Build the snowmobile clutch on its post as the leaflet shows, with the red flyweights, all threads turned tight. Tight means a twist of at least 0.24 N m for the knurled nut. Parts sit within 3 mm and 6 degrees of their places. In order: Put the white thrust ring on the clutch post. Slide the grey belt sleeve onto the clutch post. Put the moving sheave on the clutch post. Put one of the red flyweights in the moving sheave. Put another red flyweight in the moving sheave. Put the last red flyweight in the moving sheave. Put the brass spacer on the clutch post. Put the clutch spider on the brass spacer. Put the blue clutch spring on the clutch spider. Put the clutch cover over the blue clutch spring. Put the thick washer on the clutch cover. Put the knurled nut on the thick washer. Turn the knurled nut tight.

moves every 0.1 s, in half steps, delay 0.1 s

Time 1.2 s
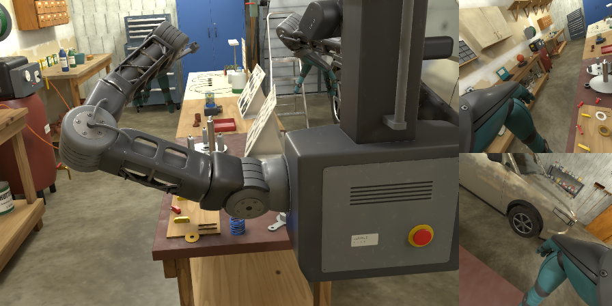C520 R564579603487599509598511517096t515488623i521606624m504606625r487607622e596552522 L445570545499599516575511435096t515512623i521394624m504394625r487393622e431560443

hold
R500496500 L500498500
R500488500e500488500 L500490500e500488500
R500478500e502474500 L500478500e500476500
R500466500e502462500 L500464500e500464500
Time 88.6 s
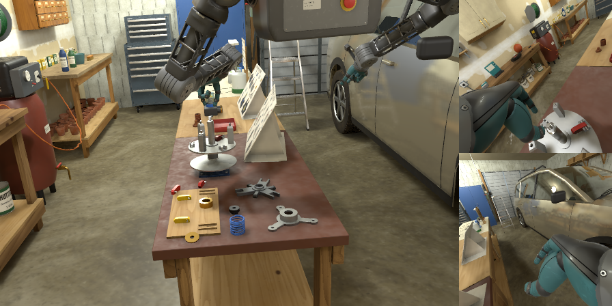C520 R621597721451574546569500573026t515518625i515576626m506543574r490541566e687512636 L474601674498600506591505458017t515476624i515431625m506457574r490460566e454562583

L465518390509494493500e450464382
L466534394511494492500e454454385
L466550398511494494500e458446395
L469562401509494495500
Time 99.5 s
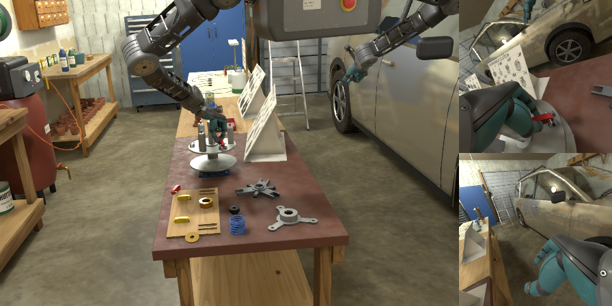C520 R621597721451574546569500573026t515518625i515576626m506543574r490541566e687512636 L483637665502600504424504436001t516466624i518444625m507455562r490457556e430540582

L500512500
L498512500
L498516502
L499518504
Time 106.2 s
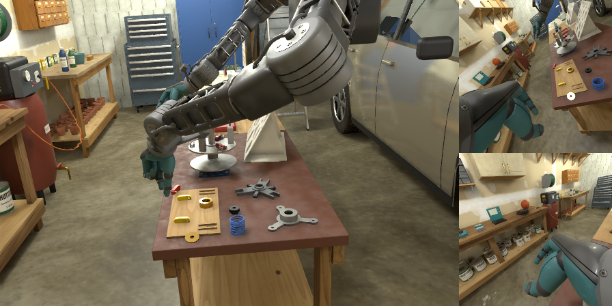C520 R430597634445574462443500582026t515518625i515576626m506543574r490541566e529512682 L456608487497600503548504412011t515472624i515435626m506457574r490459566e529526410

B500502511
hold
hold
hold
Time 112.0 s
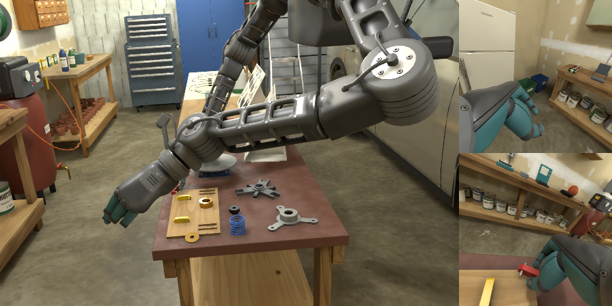C520 R438669627493598484409500541011t515529625i515565626m506543574r490541566e507547652 L441596435441574531546500589011t515472624i515435626m506457574r490459566e562535410

Rt500504500i501493500
Rt499505500i500493500
Rt500505500i501493500
Rt500503499i501495498
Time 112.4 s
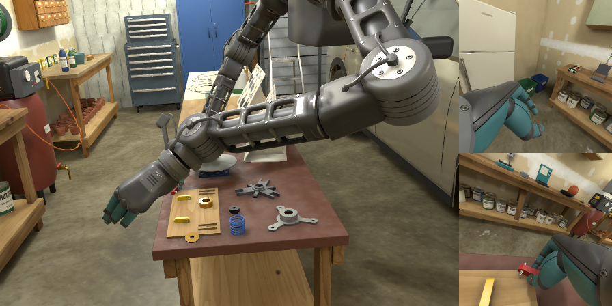C520 R438669627493598484409500541002t515533625i516558626m506543574r490541566e507547652 L441596435441574531546500589011t515472624i515435626m506457574r490459566e562535410

Rt501508497i502490496m500500498r500500498
Rt501514495i502486494m500500497r500500497
Rt501516494i502486494m500500497r500500497
Rt502516495i503485494m500500497r500500497
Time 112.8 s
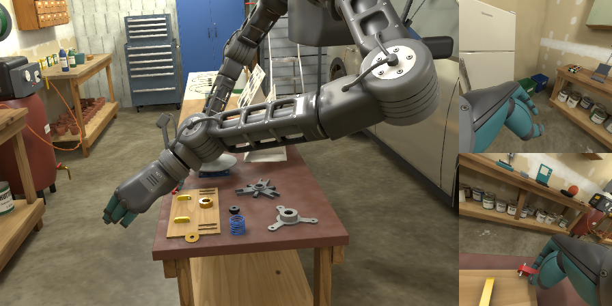C520 R439670627493598484409500541001t515534625i516556626m506543573r490541565e507547652 L441596435441574531546500589011t515472624i515435626m506457574r490459566e562535410

Ri503485494m500500497r500500497
Rm500500497r500500497
R500490500t502514495i501484494m500500497r500500497
R500472500e495476521
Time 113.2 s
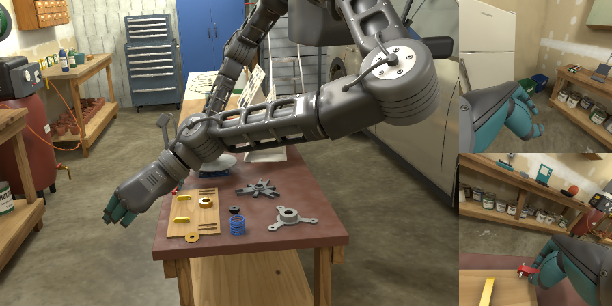C520 R439670627493598484409500541000t515535624i517556626m506543569r490541561e507547652 L441596435441574531546500589011t515472624i515435626m506457574r490459566e562535410

R500448502m500500497r500501497e495458537
R498424502
R500406502m500500497r500501498
R498396500
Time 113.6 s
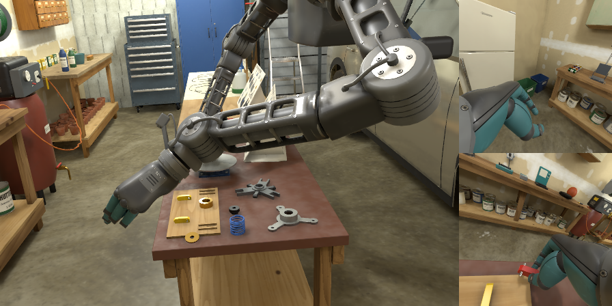C520 R439660627493598484409500541000t515535624i516556626m506544566r490541557e507540658 L441596435441574531546500589011t515472624i515435626m506457574r490459566e562535410

R498392498m500501498r500501499e511430551
R498392498e514430547
R500394500e520434542
R500394500
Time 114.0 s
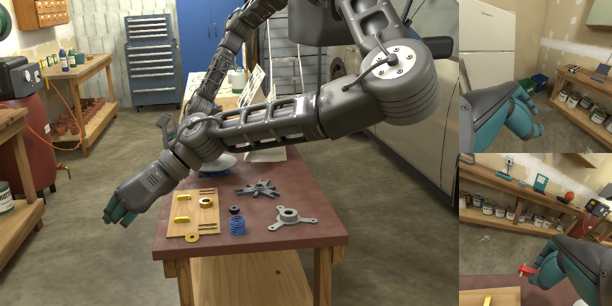C520 R438641627493599484409500541001t515535624i516556626m507544563r490542556e510526669 L441596435441574531546500589011t515472624i515435626m506457574r490459566e562535410

R500392500
R498392500
R500394500
R498394498
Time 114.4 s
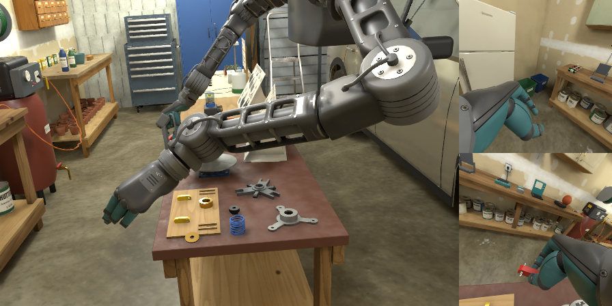C520 R439616627493599484409500541001t515535624i516556626m507545563r490543556e516514677 L441596435441574531546500589011t515472624i515435626m506457574r490459566e562535410

R500408500
R500428500
R500456500
hold
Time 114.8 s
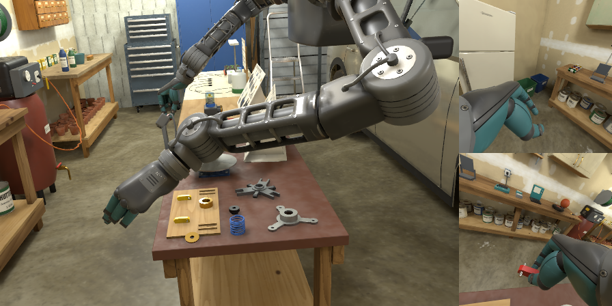C520 R439597627493599484409500541001t515535624i516556626m507545563r490543556e522506681 L441596435441574531546500589011t515472624i515435626m506457574r490459566e562535410

R500496500
hold
hold
R498500500
R496498499
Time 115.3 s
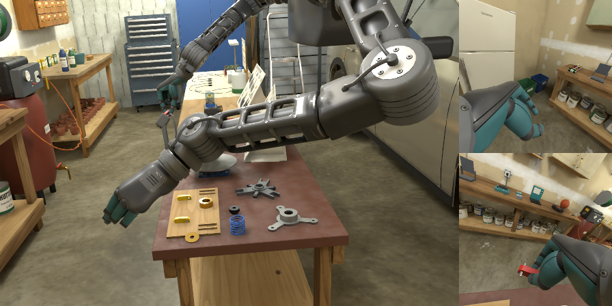C520 R439595627493599484409500541001t515535624i516556626m507545563r490543556e523505681 L441596435441574531546500589011t515472624i515435626m506457574r490459566e562535410

R491496495
R485492492t503515495
R480488489
R474484487502500500500
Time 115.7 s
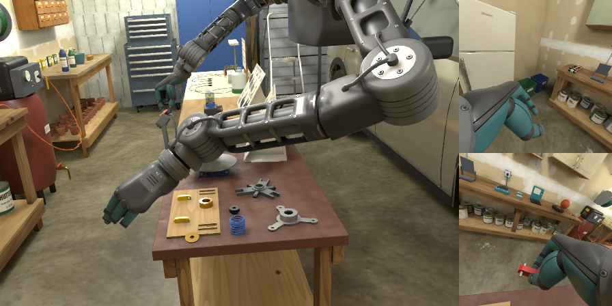C520 R437594625493598484409500541001t515535624i516556626m507545563r490543556e522506681 L441596435441574531546500589011t515472624i515435626m506457574r490459566e562535410

R470482484e481516491
R467478480502500498500e480522489
R465476480504502497500e478526487
R461472479504504499500e476530483
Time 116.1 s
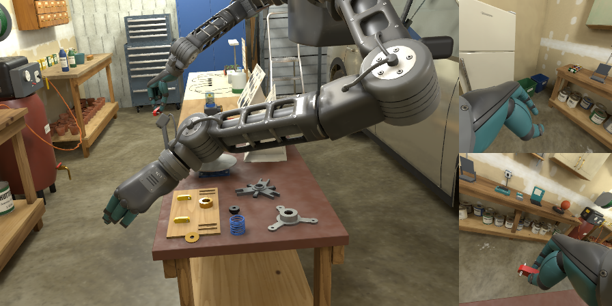C520 R431591623494599485409501541001t515535624i516556626m507545563r490543556e518508679 L441596435441574531546500589011t515472624i515435626m506457574r490459566e562535410

R459472479504506499500e475536481
R461470481504508499500e477540479
R462468485504510497500e477542477
R465468493504514497500e480548474
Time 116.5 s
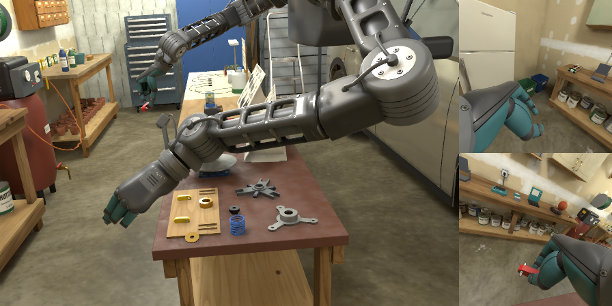C520 R422584618494599488411500545001t515535624i516556626m507545563r490543556e513515675 L441596435441574531546500589011t515472624i515435626m506457574r490459566e562535410

R468470502504518497500e486554472
R474474514504522497500e492560469
R479478525506526497500e496560468
R487484540506530497500e504562467
